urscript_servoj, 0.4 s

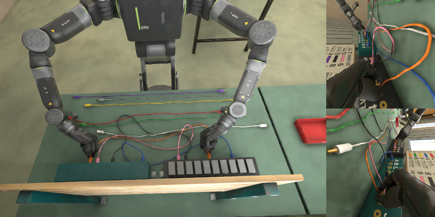R joints 89 49 -125 68 8 27 19, 623 -309 58, 72 2 -69, -1 100 2, 0, tips 15 38 125, 17 54 126, 6 43 75, -10 40 66, -21 39 60. L joints 90 42 -125 73 10 18 21, 631 222 57, 72 -4 -69, 3 100 -2, 0, tips 15 -38 124, 16 -55 126, 7 -44 74, -10 -40 66, -21 -39 60. Torso joints 326. Base. Camera 832 32 809, -50 -1 -87, 4 100 -3
servoj([1.5585, 0.8629, -2.1833, 1.1841, 0.1342, 0.4742, 0.3310]) # right
rq_move(255) # right
set_thumb([0.015, 0.038, 0.125]) # right
set_index([0.017, 0.054, 0.126]) # right
set_middle([0.006, 0.043, 0.075]) # right
set_ring([-0.010, 0.040, 0.066]) # right
set_little([-0.021, 0.039, 0.060]) # right
servoj([1.5657, 0.7393, -2.1755, 1.2694, 0.1674, 0.3077, 0.3579]) # left
rq_move(255) # left
set_thumb([0.015, -0.038, 0.124]) # left
set_index([0.016, -0.055, 0.126]) # left
set_middle([0.007, -0.044, 0.074]) # left
set_ring([-0.010, -0.040, 0.066]) # left
set_little([-0.021, -0.039, 0.060]) # left
set_torso([0.326])
set_base([0.000, 0.000, 0.0000])

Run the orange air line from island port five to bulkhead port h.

servoj([1.5526, 0.8343, -2.1830, 1.1281, 0.1358, 0.5039, 0.3455]) # right
rq_move(254) # right
set_thumb([0.015, 0.046, 0.124]) # right
set_index([0.018, 0.047, 0.124]) # right
servoj([1.5653, 0.7115, -2.1818, 1.2150, 0.1699, 0.3398, 0.3737]) # left
set_thumb([0.015, -0.043, 0.124]) # left
set_index([0.017, -0.048, 0.124]) # left
set_middle([0.007, -0.044, 0.075]) # left
set_little([-0.021, -0.040, 0.060]) # left
set_base([0.000, 0.000, 0.0001])
